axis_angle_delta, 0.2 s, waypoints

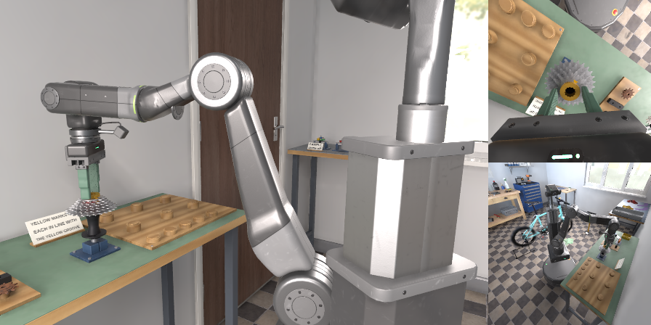R 431 388 151, 0 0 -100, -94 34 0, 47. Base. Camera -481 353 381, 91 -37 -19, -37 -93 0

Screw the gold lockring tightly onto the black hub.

position: -0.1 0.0 -0.1; rotation: 0.01 -0.01 1.00 24.9
base: 0.0 0.0 0.0
